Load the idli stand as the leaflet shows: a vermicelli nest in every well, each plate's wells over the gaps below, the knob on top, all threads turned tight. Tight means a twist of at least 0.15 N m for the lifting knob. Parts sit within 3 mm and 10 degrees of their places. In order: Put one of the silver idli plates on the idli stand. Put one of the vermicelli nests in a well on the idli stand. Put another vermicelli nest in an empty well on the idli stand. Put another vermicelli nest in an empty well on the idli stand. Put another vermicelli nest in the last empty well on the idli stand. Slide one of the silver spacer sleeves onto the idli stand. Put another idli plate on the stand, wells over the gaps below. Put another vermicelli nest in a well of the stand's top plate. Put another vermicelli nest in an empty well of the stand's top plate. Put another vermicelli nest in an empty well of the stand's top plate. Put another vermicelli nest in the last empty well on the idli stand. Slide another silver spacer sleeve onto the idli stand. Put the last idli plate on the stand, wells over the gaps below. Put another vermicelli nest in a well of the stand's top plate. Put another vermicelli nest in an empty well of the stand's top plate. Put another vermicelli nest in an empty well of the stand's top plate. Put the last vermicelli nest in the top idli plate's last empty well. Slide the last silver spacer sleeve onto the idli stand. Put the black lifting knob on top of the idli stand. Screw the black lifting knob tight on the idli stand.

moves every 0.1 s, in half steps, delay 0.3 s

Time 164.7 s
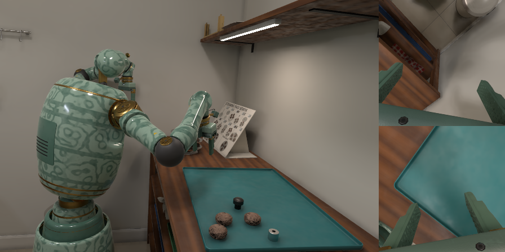C511 R522582525514596523585501447066e488563455 L411556666500600500428500569110e342519673

R518512384498502501500e434494476
R518512386e444488479
R520512387e452488486
R518512384e462482488
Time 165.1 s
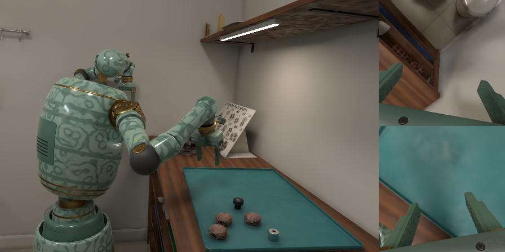C511 R526584501514596523585500447066e471567447 L411556666500600500428500569110e342518673

R518512384e467482490
R518512384498502499500e480476492
R518514384e487480494
R518518386e499478496
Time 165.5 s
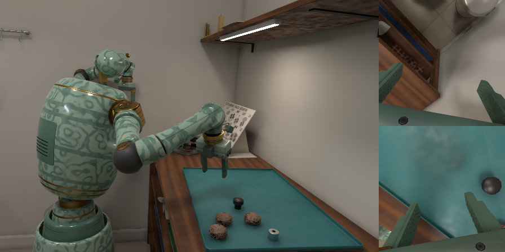C511 R530587477514596523584501446066e461564444 L411556666500600500428500569110e342519673

R517528394e509486498
R511540428e504502501
R506546460e501514502
R501530484e499514502
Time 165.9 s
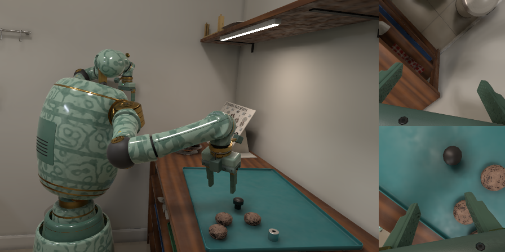C511 R534590453514596523584501446066e458560443 L411556666500600500428500569110e342519673

R500510494
hold
hold
R500514500
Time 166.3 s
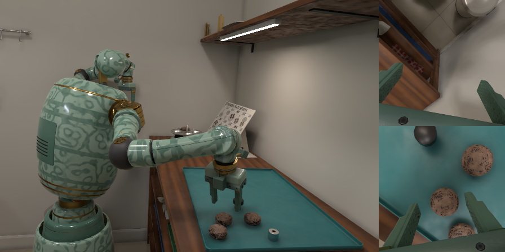C511 R536598444514596522584500446066e459561443 L411556666500600500428500569110e342519673

R499528498
R499532498
R498526499
R500522500
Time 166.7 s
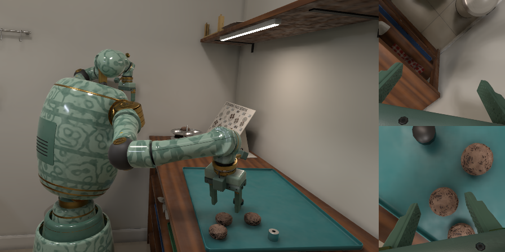C511 R536599443514597522584500445066e459562443 L411556666499600500428500569110e342519673

R500520500
R501512498
R498504499
hold
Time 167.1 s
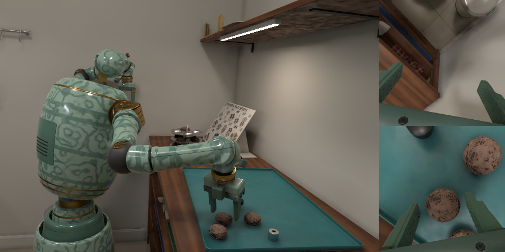C511 R536605443514597522584500445066e458565444 L411556666500600500428500569110e342519673

R500500500500502500478
hold
hold
hold
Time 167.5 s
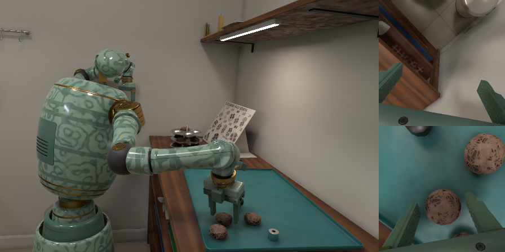C511 R535607443514597522584500445066e458565444 L411556666500600500428500569110e342519673

hold
R498498499500500500497
R498498499500500500497
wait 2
R499474502e502492499
R500446508e503482497
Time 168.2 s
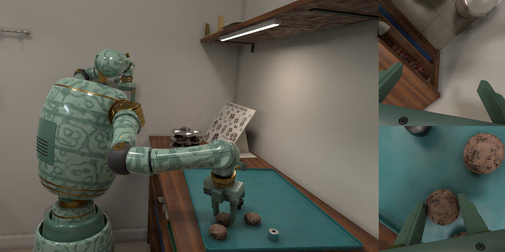C511 R535607443514597522583500445046e458565444 L411556666499600500428500569110e342519673

R496430532e504474495
R494430563500498500500e501478496
R492446589e504492499
R490464603500498500500e508506502
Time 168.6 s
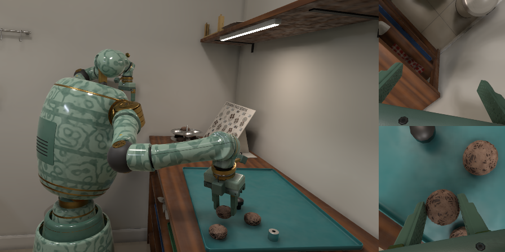C511 R535600445514597522583500444046e458564443 L411556666499600500428500569110e342518673

R490474610e513512504
R489476612502498501500e524508505
R489476612e535508509
R489476612502496501500e545508511
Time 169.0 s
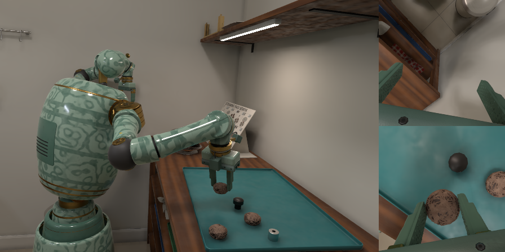C511 R534589464514597521584499446046e459562443 L411556666499600500428500569110e342519673

R489476612e553508518
R489474614
R488474609502498501500
R487476611
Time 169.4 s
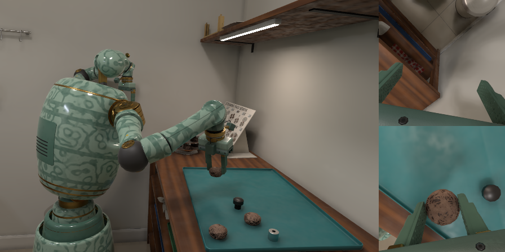C511 R531584487514597521585499447046e466563445 L411556666499600500428500569110e342519673

R489476612502498501500e581486537
R489476614e585480544
R490474610501498498500e582466548
R490474610501496498500e580454553
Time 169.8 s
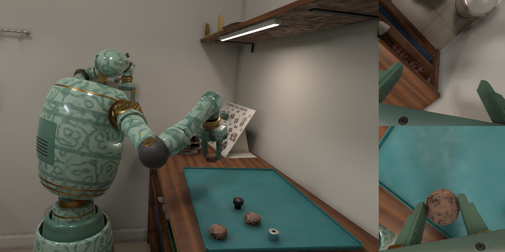C511 R529579510513597521585500448046e479562449 L411556666499600500428500569110e342518673

R489476612
R489476612
R489474612504498501500
R487476611
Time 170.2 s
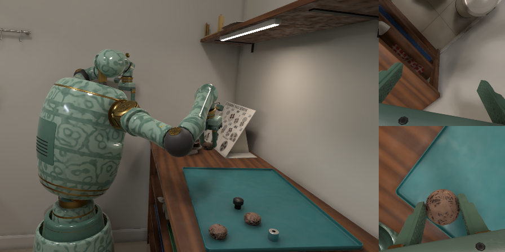C511 R527574534513597521586499450046e497554460 L411556666499600500428500569110e342519673

R489480612502498499500
R491484614502498499500e543436594
R488488615502498501500e536442601
R489490614502498501500e528450600
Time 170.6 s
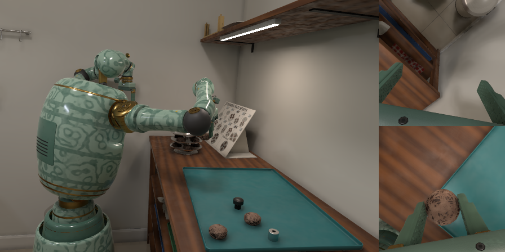C511 R524569557513597521587500450046e511540475 L411556666499600500428499569110e342519673

R489496614502498499500
R490500616502498499500
R491504614502498499500
R489508614502498499500
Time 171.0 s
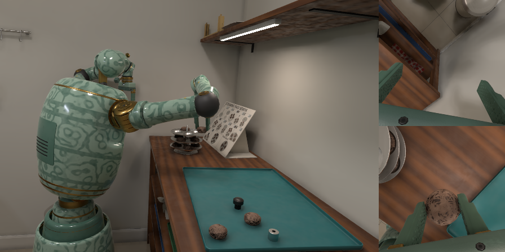C511 R522567581512597521588500452046e519528496 L411556666499600500428499569110e342518673

R489510614502498499500
R490512610502498499500
R491512591
R494508567504498499500
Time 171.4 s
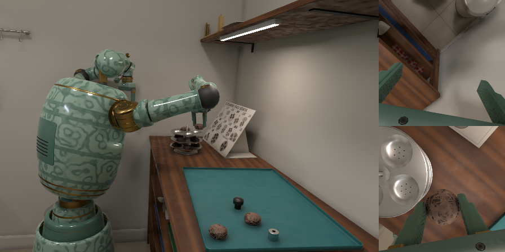C511 R520568605512597521588499453046e521523519 L411556666499600500428499569110e342519673

R497502537
hold
hold
hold
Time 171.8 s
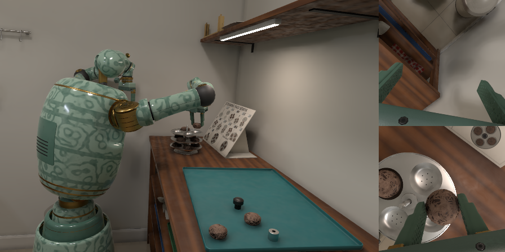C511 R518571622512597522589500454046e519523538 L411556666499600500428500569110e342519673

R500500500500500500500
R499500502
R499506518
R499514537
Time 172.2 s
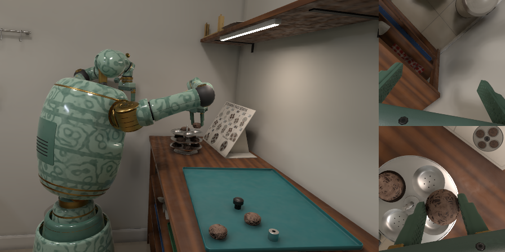C511 R518571623512597523589500454046e519524539 L411556666499600500428500569110e342519673

R498522548
R497526545
R499524531
R500524515
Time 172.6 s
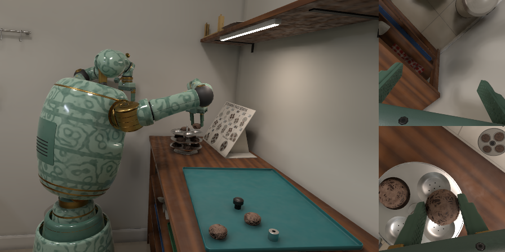C511 R518573629512597523589500454046e518524543 L411556666499600500428500569110e342519673

R499522504
R498522499500500500510
hold
hold
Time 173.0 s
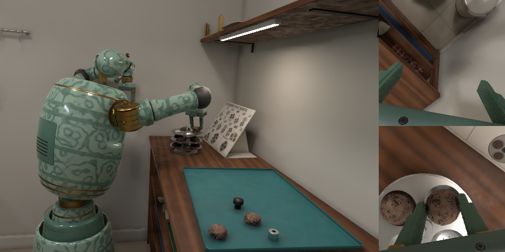C511 R518578634512597523589500454046e516527550 L411556666499600500428500569110e342519673

hold
hold
hold
R501474498
R500448492501500498510
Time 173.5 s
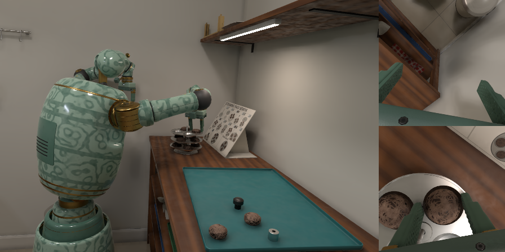C511 R518581634512597522589500454056e516529550 L411556666499600500428500569110e342519673

R507442462
R513456429500500500500
R521480404
R523500390499502502500
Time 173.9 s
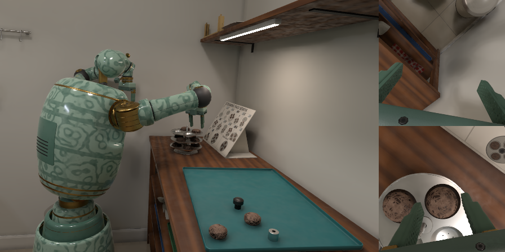C511 R518574633512597523589499454056e516526549 L411556666499600500428500569110e342519673

R524512386
R524514386500502500500
R523512388500502500500
R521512387498502501500
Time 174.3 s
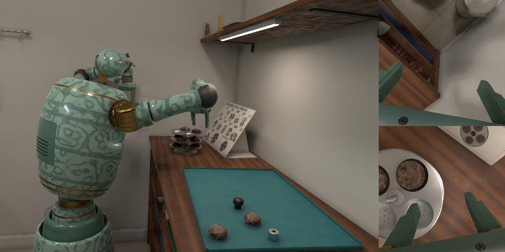C511 R523571612512596523589500454066e521524531 L411556666500600500428500569110e342519673

R522514385498502501500
R524514386498502501500
R523514388498502501500
R521512387
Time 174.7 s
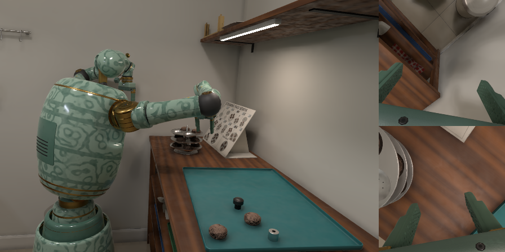C511 R527574589513596523588500452066e522529508 L411556666500600500428500569110e342519673

R522514385498502499500
R524514386
R524514386498504501500
R523512388
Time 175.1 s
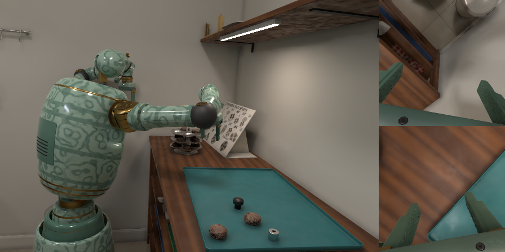C511 R533576565513596523587500451066e517536485 L411556666500600500428500569110e342519673

R521512387
R521514387500502500500e441550447
R524514386e440550450
R523514388498502499500e442538457
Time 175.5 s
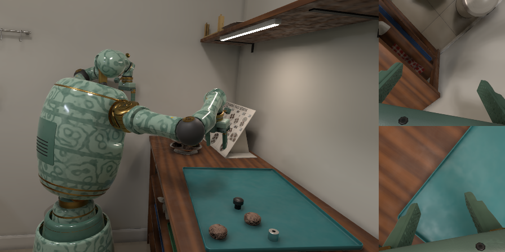C511 R538579542513596523587500450066e506547468 L411556666500600500428500569110e342519673

R524514386e446528465
R524514386498502501500
R524514386498504501500
R525514384
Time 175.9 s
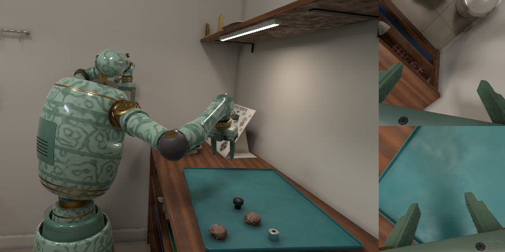C511 R542582518514596523586500449066e493557457 L411556666500600500428500569110e342519673

R524512386e464500481
R522512385498502499500e471502485
R522512385e476498489
R524514386498502499500
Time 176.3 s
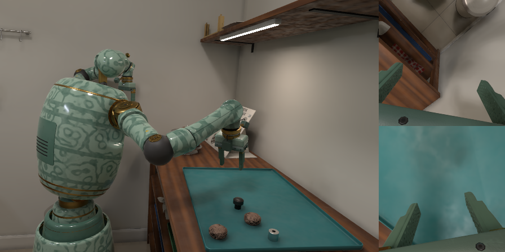C511 R548585495513596523585500448066e483559451 L411556666500600500428500569110e342519673

R524514386498502499500
R524514386498504499500
R523520390e510490503
R521528396
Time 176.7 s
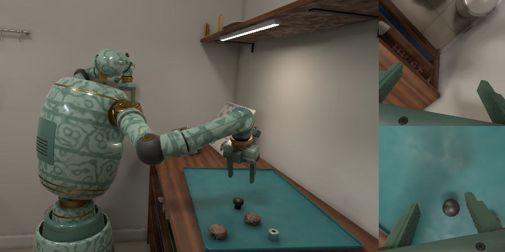C511 R553588471514596523585501447066e478558448 L411556666500600500428500569110e342518673

R514540427
R506544460
R501530484
hold
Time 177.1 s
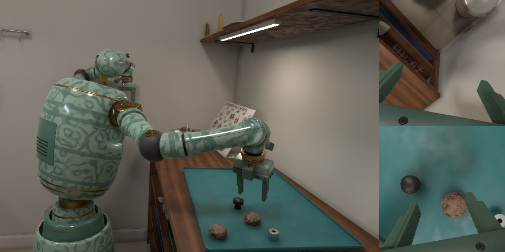C511 R557593450514596523584501446066e480556448 L411556666500600500428500569110e342519673

hold
R501500498
hold
R500500500
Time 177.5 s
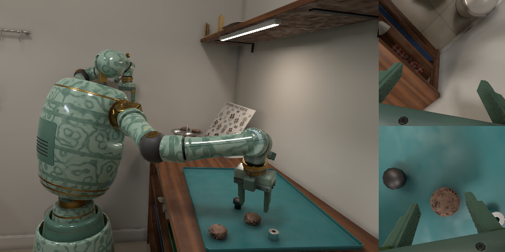C511 R558598447514596522584500445066e480557449 L411556666500600500428500569110e342519673

R498502499
R499514498
R501526496
R501528496500502500500
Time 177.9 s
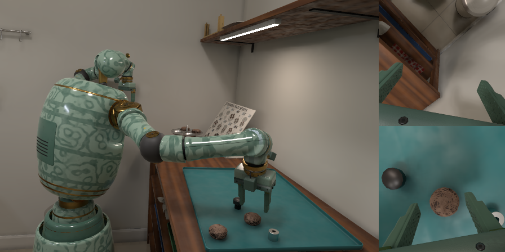C511 R558598446514596522584500445066e480557449 L411556666499600500428500569110e342519673

R501526498e501518502 Le502500501
R498522499
R498520499
R498512499
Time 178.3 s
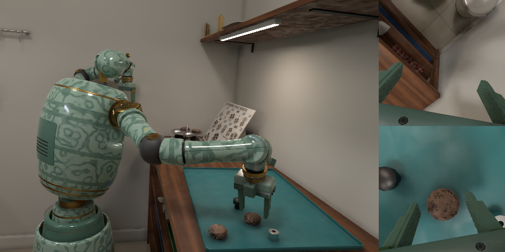C511 R558604446514597522583500445066e480558449 L411556666499600500428500569110e342519673

R500504500
hold
R500498500500500500478
hold
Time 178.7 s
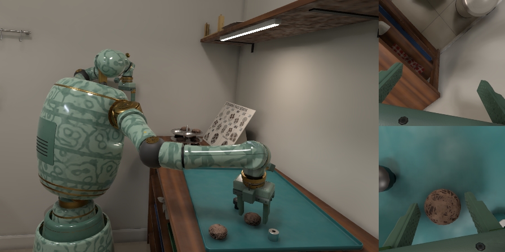C511 R558607446514597522583500445066e480561449 L411556666499600500428500569110e342519673

hold
hold
hold
R500500500500500500496
